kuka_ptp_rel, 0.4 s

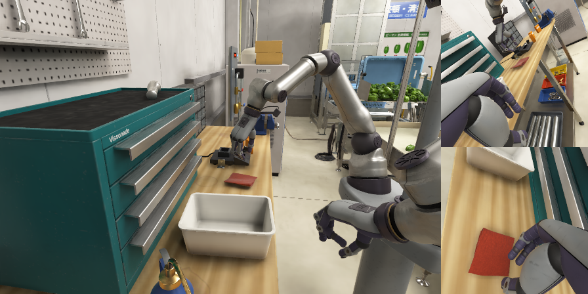R joints -16 26 99 -32 43 -4, 536 -204 115, -15 -32 -93, 80 52 -31, 30, tips 16 28 137, 25 75 138, 6 75 138, -11 31 88. L joints 20 21 97 40 61 -111, 441 285 80, 11 -25 -96, -35 89 -27, 30, tips 17 -28 137, 25 -74 138, 6 -75 138, -11 -31 88. Camera 747 703 464, -12 -94 -33, -99 12 -1

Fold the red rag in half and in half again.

R: PTP_REL {A1 7.79, A2 -5.91, A3 5.46, A4 25.39, A5 -12.98, A6 -31.01}
L: GRIP(30.0)
